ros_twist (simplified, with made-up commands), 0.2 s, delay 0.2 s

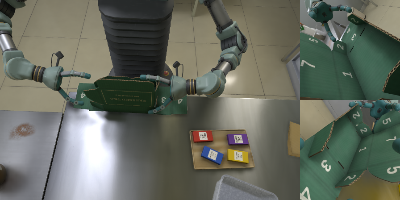R 460 -186 87, 3 94 -35, 88 14 46, 132, tips 0 -77 147, 63 36 147, -63 36 147. L 468 71 86, -4 -96 -28, -86 18 -48, 142, tips 0 90 142, 78 -45 142, -77 -45 142. Base. Camera 867 74 789, -45 0 -89, -4 100 2

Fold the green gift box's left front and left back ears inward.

right_twist: {linear: {x: 0.029, y: -0.020, z: -0.025}, angular: {x: -0.59, y: -0.54, z: 0.10}}
right_gripper: {position: 0.099}
right_thumb: {thumb_x: 0.000, thumb_y: 0.032, thumb_z: 0.001}
right_index: {index_x: -0.036, index_y: -0.018, index_z: 0.000}
right_middle: {middle_x: 0.030, middle_y: -0.018, middle_z: -0.001}
left_twist: {linear: {x: 0.000, y: 0.000, z: 0.000}, angular: {x: 0.00, y: 0.00, z: 0.00}}
left_gripper: {position: 0.142}
left_thumb: {thumb_x: 0.000, thumb_y: 0.000, thumb_z: 0.000}
left_index: {index_x: 0.000, index_y: 0.000, index_z: 0.000}
left_middle: {middle_x: 0.000, middle_y: 0.000, middle_z: 0.000}
cmd_vel: {linear: {x: 0.000, y: 0.000}, angular: {z: 0.00}}
